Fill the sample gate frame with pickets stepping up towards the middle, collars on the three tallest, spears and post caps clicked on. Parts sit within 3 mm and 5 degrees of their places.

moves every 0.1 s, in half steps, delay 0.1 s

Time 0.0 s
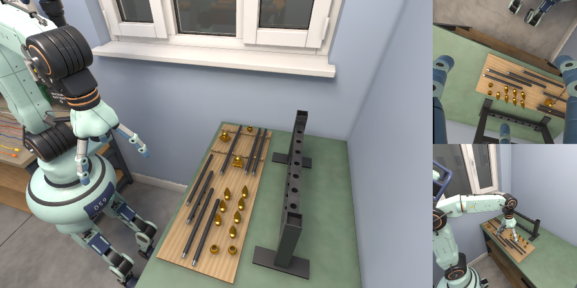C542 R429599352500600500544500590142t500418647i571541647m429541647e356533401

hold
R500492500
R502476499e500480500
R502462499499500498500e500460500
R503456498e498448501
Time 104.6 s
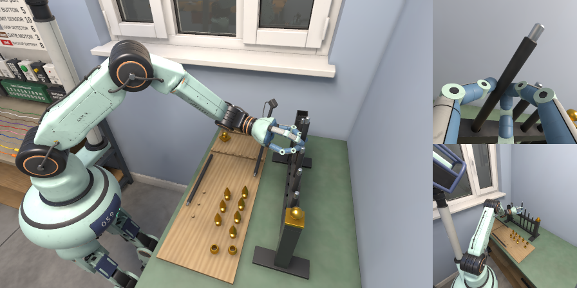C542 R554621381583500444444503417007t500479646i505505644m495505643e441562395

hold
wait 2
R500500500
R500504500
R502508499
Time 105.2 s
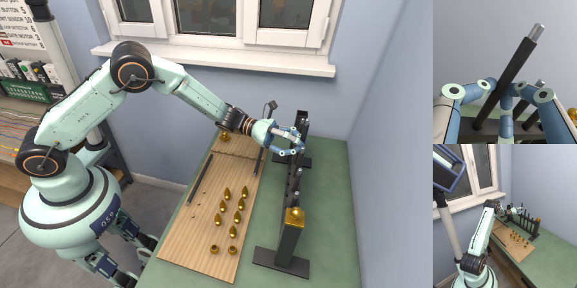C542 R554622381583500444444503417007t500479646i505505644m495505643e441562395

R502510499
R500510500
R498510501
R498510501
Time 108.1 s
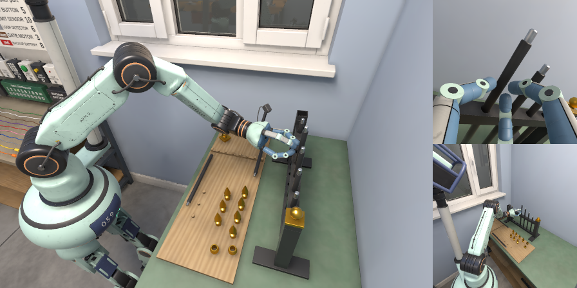C542 R549627385583501444444503418016t500478646i511508644m489507644e441564398

R457516545531524510500i507503502m493504502
R467538551547532514500t500499500i505502501m495502502
R473556554558538517500i503501501
R479564556564538519500m498501501
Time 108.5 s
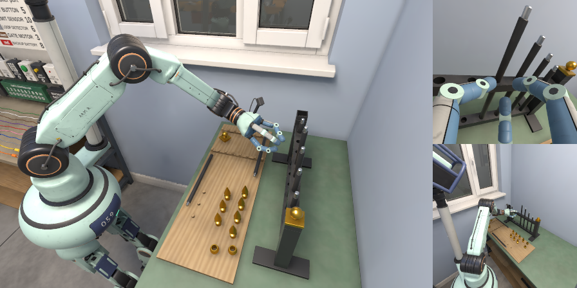C542 R540633395570525433428519433027t500478646i518511646m482511646e437561405

R481566555568536519500
R482566554568536519500
R483564551568536519500
R485566550568536519500
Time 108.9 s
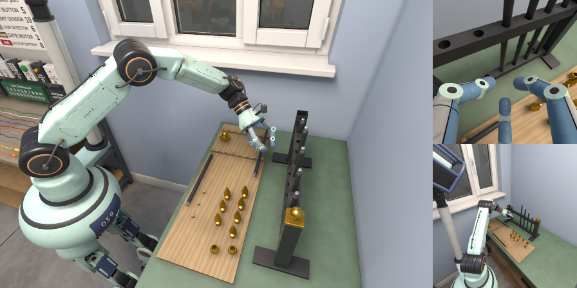C542 R535648407545566439411533469029t500477646i519511647m481511647e438565409

R486564547566536520500
R487568546567536521500
R489568541566536522500
R493566532558532520500
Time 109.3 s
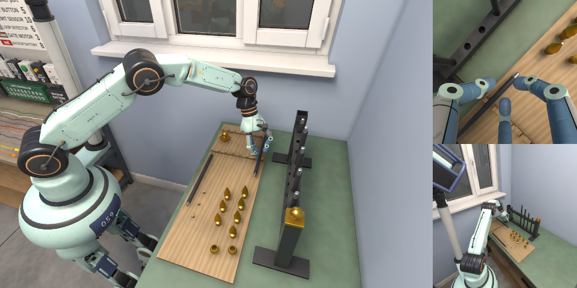C542 R531664419520593471403524510029t500477646i519511647m481511647e443571406

R497560523547528517500
R499544510529518511500
R499528503515508505500
R499514498
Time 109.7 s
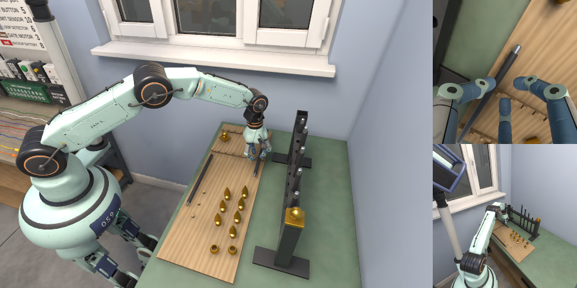C542 R530675424508600496405508531029t500477646i519511647m481511647e449579401

hold
hold
hold
R500512500
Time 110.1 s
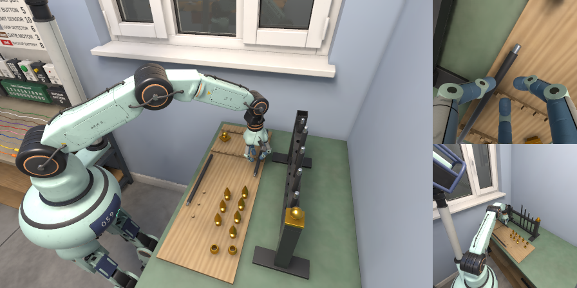C542 R530676424507600498405507532029t500477646i519511647m481511647e449580400

R502524499
R503536498
R503542498
R502542499
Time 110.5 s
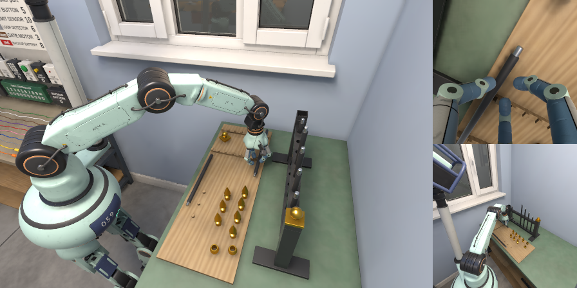C542 R530682424507600498405507532029t500477646i519511647m481511647e450582400

R502536499
R502528499
R502520499
R500510500
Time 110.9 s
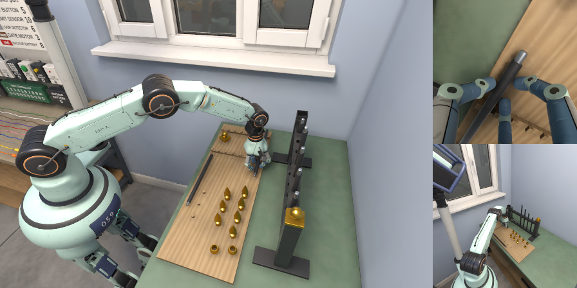C542 R531689424507600498405507532029t500477646i519511647m481511647e452588401

hold
hold
Rt500505500i496498500m504497500
hold
Ri496497500m504497500
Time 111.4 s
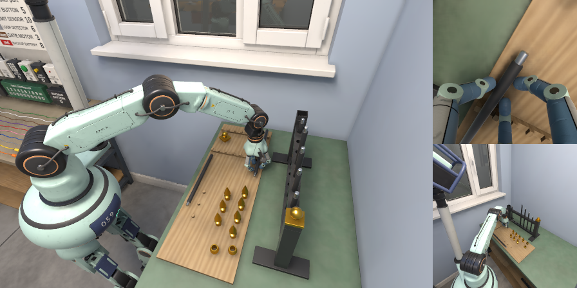C542 R531690424507600498405507532028t500478646i519511647m481511647e452588401

Rt500499500i496497500m502499500
Ri495497500m500500499
Ri495497500
Rt500501500i495496500m499500500
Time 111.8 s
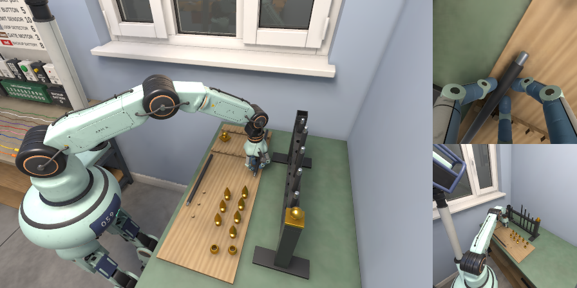C542 R531690424507600498405507532022t500479647i515509647m484509647e452588401

Ri494496499
Ri494496499
Ri493495498
Ri494495499
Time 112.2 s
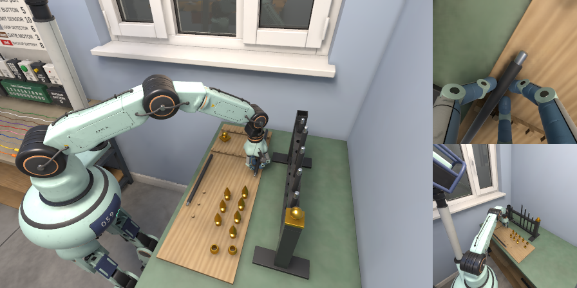C542 R531690424507600498405507532020t500478647i510507648m483510647e452588401

Rt500506497i493494495m506497497
Rt500515493i484489488m516491491
Rt500522489i476484480m524486485
Rt500523488i478483480m521487485
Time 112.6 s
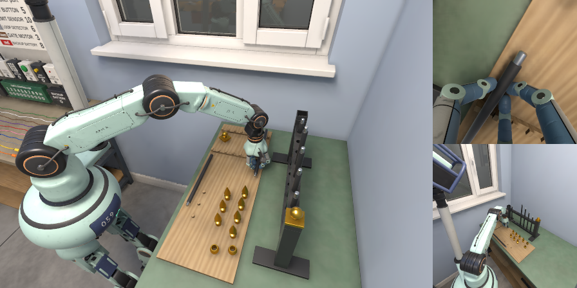C542 R531690424507600498405507532012t500480647i505506646m488507644e452588401

Ri480484482m517489488
Ri481484483m517489487
hold
Ri480484482
hold
R501492502494500497500
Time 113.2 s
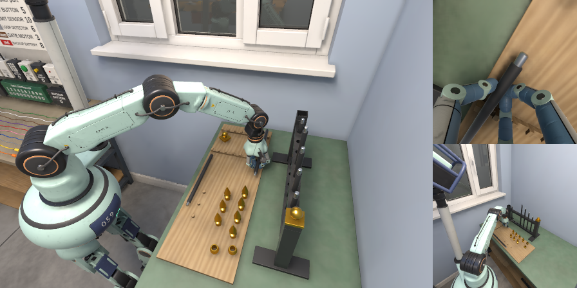C542 R531690424507600498405507531008t500481646i502505644m492506643e452588401

R499482503484500493500
R497464506473498485500
R495450512463496480500
R499436519454492476500
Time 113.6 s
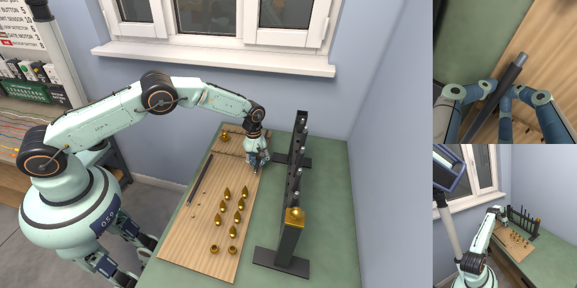C542 R531686424513598487406516530008t500481646i502506644m492506643e450585404

R502432524449490471500
R505430529448486470500
R508426534449484471500
R511426540449480471500
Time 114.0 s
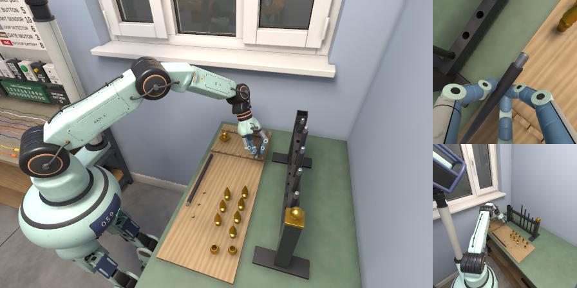C542 R532671428534583456410543512008t500481646i502506644m492506643e443580416

R513430543448476474500
R513436548449474476500
R514438552450472478500
R516442556451470479500
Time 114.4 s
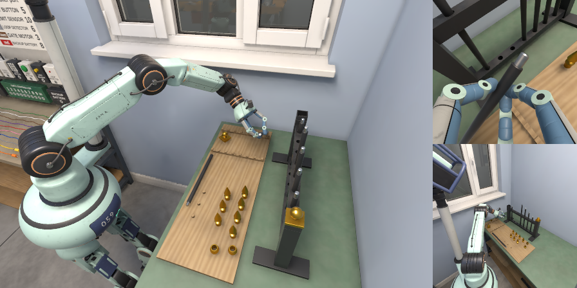C542 R535655437556555438421557479008t500481646i502506644m492506643e438583427

R518446559452468481500
R519452563453464483500
R520454564454462487500
R521458566456460491500
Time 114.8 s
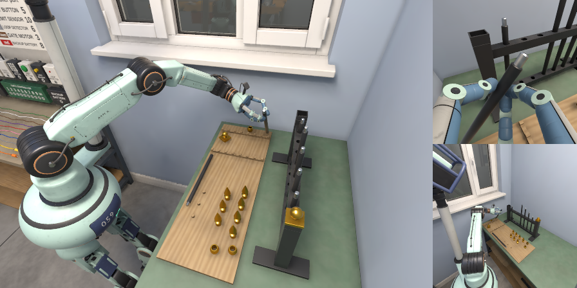C542 R539642450577524440438553442008t500481646i502506644m492506643e435587434

R524456567457458492500
R524448562458460494500
R525440548461464497500
R523426512468476500500
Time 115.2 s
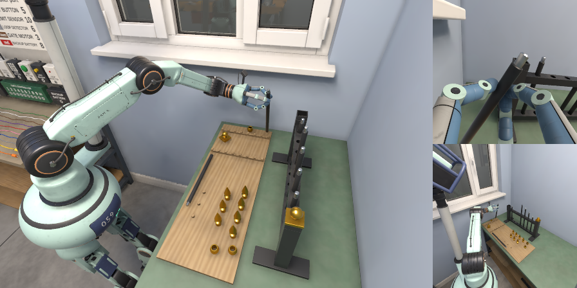C542 R545631464592503461462531413007t500481646i502506644m492506643e433587435

R522414474473490501500
R522410437481504504500
R520412413489514504500
R516410403493518504500
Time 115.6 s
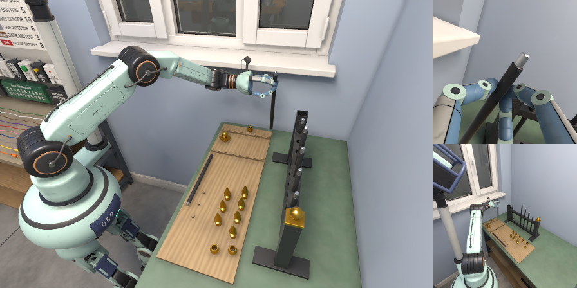C542 R550614461595497469470512405007t500481646i502506644m492506643e433575428

R513412401496518505500
R511412397499518505500
R508414397500518504500
R509416398504518502500
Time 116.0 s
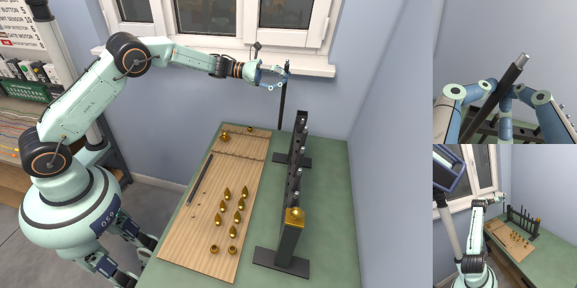C542 R553594439590499457457507410007t500481646i502506644m492506643e431562417

R511418397505518501500
R512422396503516501500
R514430395500514500500
R514452400496510500500
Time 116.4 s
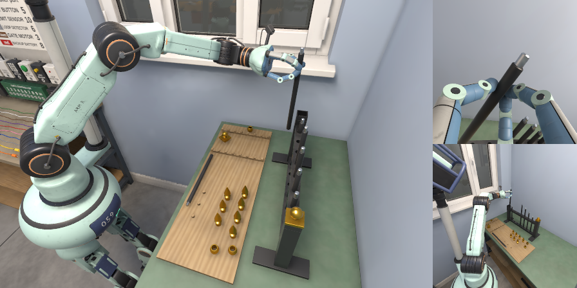C542 R555577415584501446446508416007t500481646i502506644m492506643e429553407

R514478407494506501500
R509508435492504502500
R504526463494502501500
R502530487497500502500
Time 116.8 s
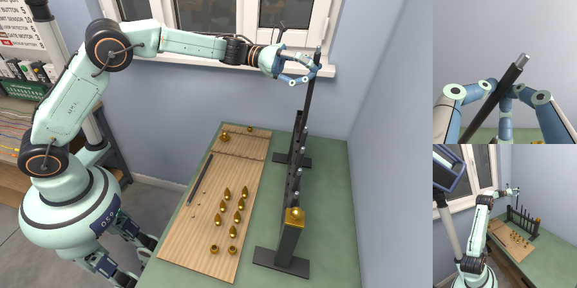C542 R557571396581500442442504419007t500481646i502506644m492506643e429550399

R501522497
hold
R500504500
hold
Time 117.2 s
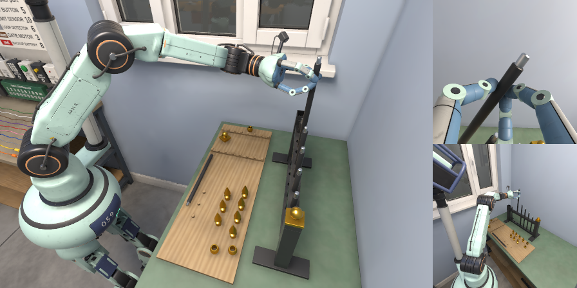C542 R558576394581500442442502419007t500481646i502506644m492506643e430551398

hold
R500496500498500501500
R501496497496500505500
R502496496496500505500
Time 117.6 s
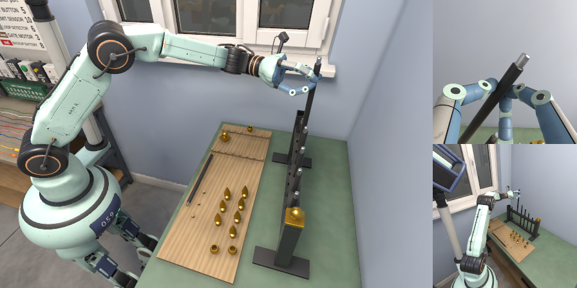C542 R558576394581500442442502419007t500481646i502506644m492506643e430551398

R502496496496500505500
hold
hold
R500500500
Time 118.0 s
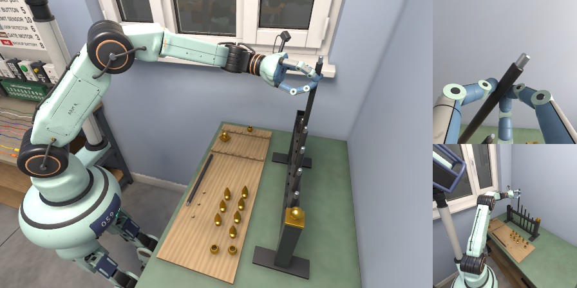C542 R558576394581501442442497419007t500481646i502506644m492506643e430550398

hold
hold
R500504500
R500508500
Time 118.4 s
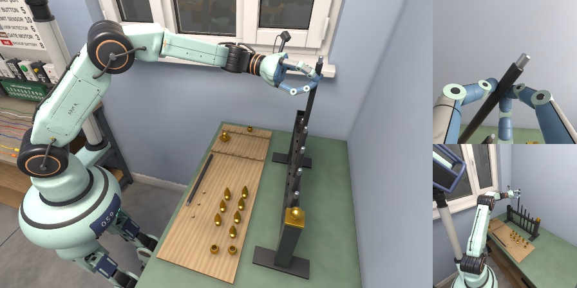C542 R558576394581501442442497419007t500481646i502506644m491506643e430551398

R500510500
R500510500498500501500
R500510500
R500510500
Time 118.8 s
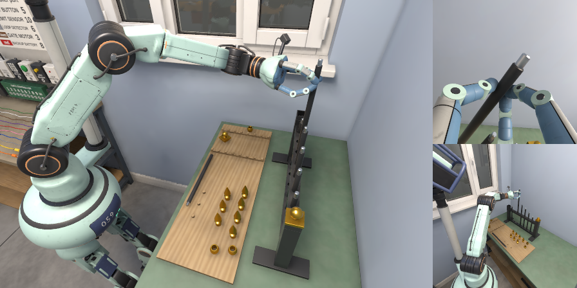C542 R558578394581501441442496419007t500481646i502506644m491506643e431551398

R500510500
R500508500
hold
hold
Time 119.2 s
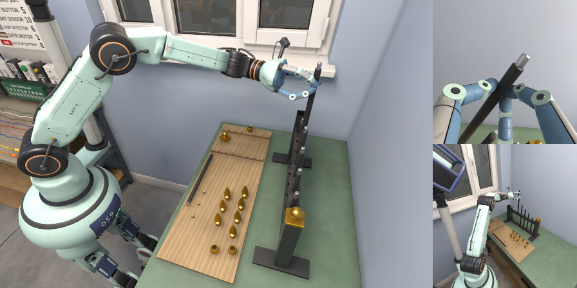C542 R559580394581501442442496419007t500481646i502506644m491506643e431552398

R498500501
hold
R500500500
hold
R500508500
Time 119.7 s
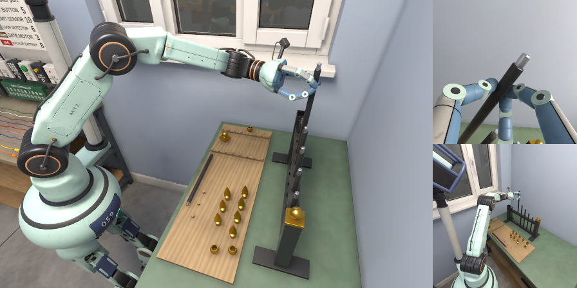C542 R558580394581501442442496419007t500481646i502506644m491506643e431552398

R500522500
R500546500
R500568500
R500584500i481483483
